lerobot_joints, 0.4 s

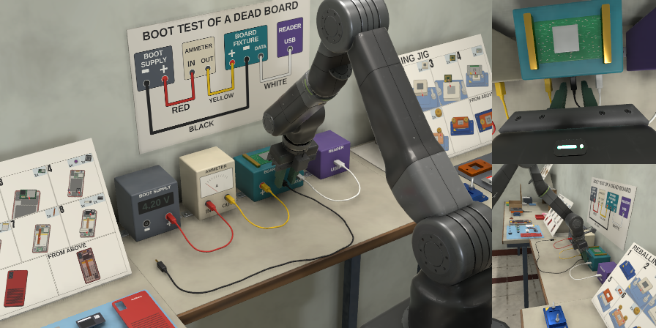R joints 6 51 82 0 27 1, 660 -124 52, 34 -3 -94, -11 -99 0, 28. Torso joints 453. Camera -571 928 968, 70 -53 -47, -61 -79 -3
{"j1.pos": 5.5, "j2.pos": 50.7, "j3.pos": 82.3, "j4.pos": -0.3, "j5.pos": 26.9, "j6.pos": 1.3, "grip.pos": 25, "t1.pos": 453.4}

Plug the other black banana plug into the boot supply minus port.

{"j1.pos": 4.9, "j2.pos": 47.9, "j3.pos": 84.1, "j4.pos": -1.9, "j5.pos": 27.3, "j6.pos": 3.7, "grip.pos": 25, "t1.pos": 453.4}
